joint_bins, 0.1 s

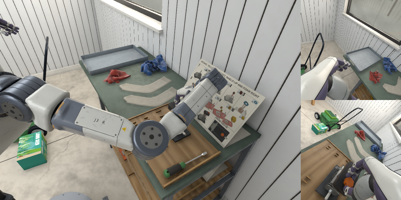R joints -1 72 23 67 101 -94 -76, 404 -630 197, 0 0 -100, 62 78 0, 19, tips 15 29 124, 24 62 125, 6 64 125, -10 40 62, -21 39 56. L joints 47 71 -15 121 80 -73 85, 517 272 438, 25 -72 -64, -91 -41 10, 96, tips 15 12 123, 21 -106 124, 4 -106 125, -13 -107 122, -28 -104 102. Torso joints 789. Camera -218 -630 739, 75 18 -63, 23 -97 0

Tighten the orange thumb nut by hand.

111 114 154 153 104 142 175 12 127 127 128 128 128 128 128 128 128 128 128 127 128 128 128 128 128 128 128 128 128 128 255 128 128 128 128 128 128 128 128 128 128 128 128 128 128 128 128
